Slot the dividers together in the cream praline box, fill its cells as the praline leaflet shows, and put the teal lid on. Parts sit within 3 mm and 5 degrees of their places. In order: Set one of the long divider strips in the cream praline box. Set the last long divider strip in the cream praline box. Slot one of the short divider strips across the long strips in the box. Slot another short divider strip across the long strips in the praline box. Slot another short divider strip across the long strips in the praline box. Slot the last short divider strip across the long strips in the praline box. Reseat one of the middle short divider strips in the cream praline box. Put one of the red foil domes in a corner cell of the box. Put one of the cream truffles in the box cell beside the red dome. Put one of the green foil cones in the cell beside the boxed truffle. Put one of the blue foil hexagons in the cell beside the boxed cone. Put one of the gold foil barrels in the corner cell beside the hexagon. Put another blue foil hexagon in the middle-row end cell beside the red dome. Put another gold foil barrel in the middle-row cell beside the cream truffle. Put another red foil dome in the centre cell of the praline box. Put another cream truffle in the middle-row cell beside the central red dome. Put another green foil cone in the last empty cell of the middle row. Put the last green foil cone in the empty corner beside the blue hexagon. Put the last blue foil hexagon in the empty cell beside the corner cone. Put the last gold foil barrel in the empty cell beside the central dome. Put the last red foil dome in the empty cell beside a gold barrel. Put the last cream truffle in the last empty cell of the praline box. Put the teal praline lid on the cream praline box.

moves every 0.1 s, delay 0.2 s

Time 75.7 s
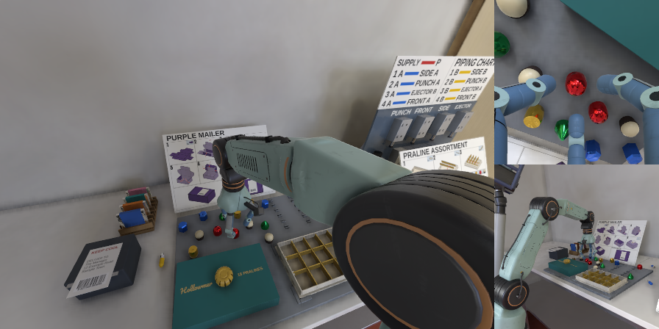C530 R491609347500600499404500471047t500468646i527516646m473516647e534529273

R500500500
hold
R500501501t500505500i496498500m504498500
R500505502
R500510503m504498500
R500513502t500505500i496498500m504498500
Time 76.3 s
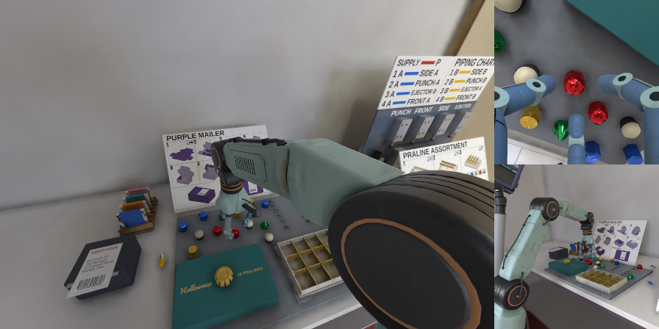C530 R490610347500600500404500471043t500470646i526515646m474515647e533530274

R500513501t500505500i496498500m504498500
R500509500i496498500m504498500
R500506500t500505500i496498500m504498500
Rt500505500i496498500m504497500
Ri496498500m504497500
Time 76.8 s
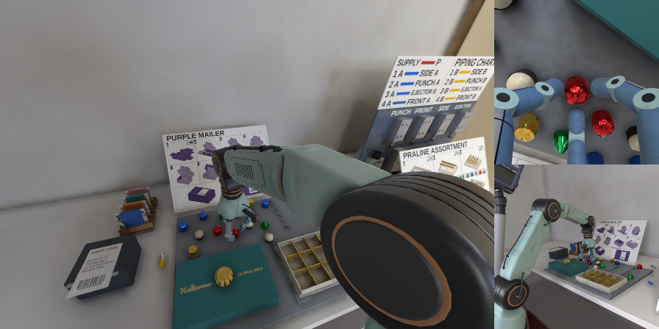C530 R490616348500600500404500471030t500478646i520512646m480512647e533531275

Rt500505500i496497500m504497500
Rt500499500i500499500m502499500
R500499500t500503499i496497498m504498498
R501492500t500506497i493496496m507496496
R504483499500499500500
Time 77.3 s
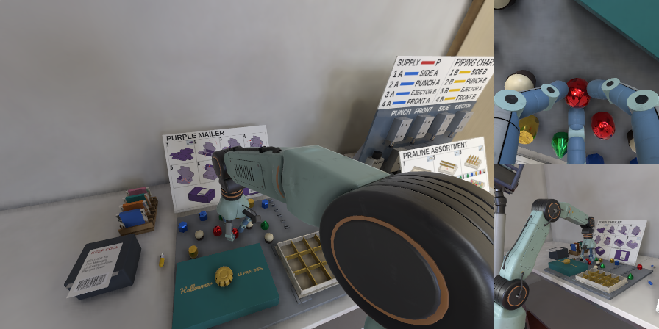C530 R490616348500600500404500471024t500481647i518510647m483510647e533531275

R513478495500497500500i493496497
R525477490499494500500
R537482486499492500500
R546489482500491500500
R549495481500491500500
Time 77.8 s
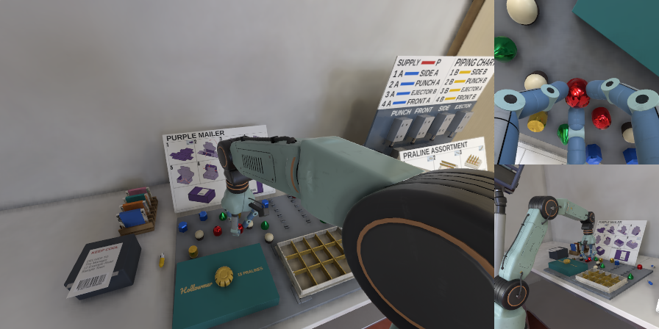C530 R498607345500600500406500465021t500482646i517510646m484509646e539525268

R549498480500491500500
R547502482499491499500
R541505484500492499500
R530509488500495499500
R518512492
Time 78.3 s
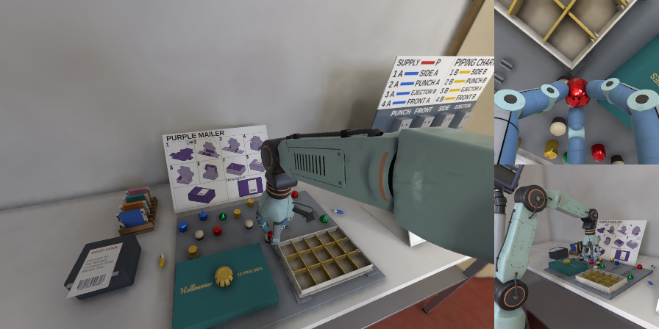C530 R524606335500600500413500450021t500482646i517510646m484509646e549518254

R508513497
R502512499
R500507501500500500500
hold
R500500500
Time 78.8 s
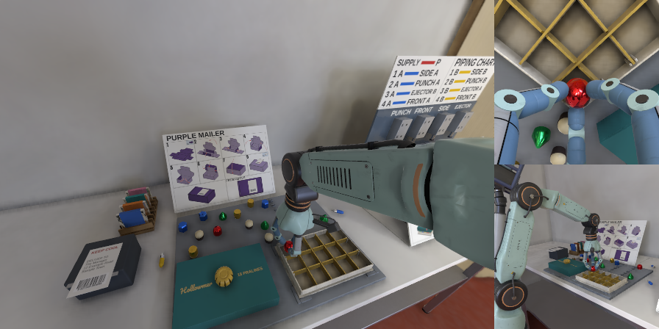C530 R531612332500600500415500447021t500482646i517510646m484509646e550517253

hold
hold
R499500500
R498500500
hold
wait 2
